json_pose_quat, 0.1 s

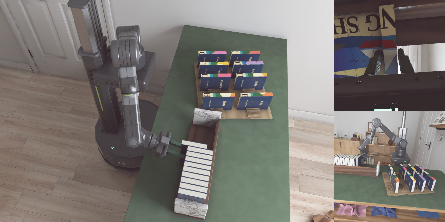R 446 -484 100, 96 0 -27, 0 100 0, 33. Base. Camera 531 -1148 1281, -14 59 -80, 97 23 0
{"arm": {"position": [0.446, -0.484, 0.100], "rotation": [0.604, -0.001, 0.797, -0.001], "gripper": 0.033}, "base": [0.000, 0.000, 0.000]}

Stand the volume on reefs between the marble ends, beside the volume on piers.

{"arm": {"position": [0.417, -0.483, 0.119], "rotation": [0.587, -0.004, 0.809, -0.005]}}
